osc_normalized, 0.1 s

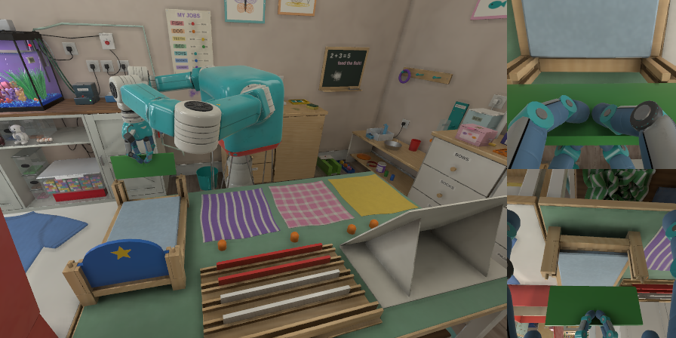R 396 7 226, 7 55 -83, -62 67 40, 126, tips 0 -73 123, 72 0 123, 0 72 123, -72 0 123. L 418 222 202, 0 0 -100, 85 53 1, 7, tips 0 10 122, 12 0 122, 0 -10 123, -10 0 122. Base. Camera 386 953 546, -38 -78 -50, -91 42 3

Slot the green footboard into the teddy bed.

[0.000, 0.000, 0.000, 0.000, 0.000, 0.000, -1.00, 0.000, 0.000, 0.000, 0.000, 0.000, 0.000, 0.000, 0.000, 0.000, 0.000, 0.000, 0.000, -0.003, -0.005, -0.013, -0.015, 0.005, -0.007, 1.00, 0.000, 0.000, 0.000, 0.000, 0.000, 0.000, 0.000, 0.000, 0.000, 0.000, 0.000, 0.000, 0.000, 0.000, 0.000]
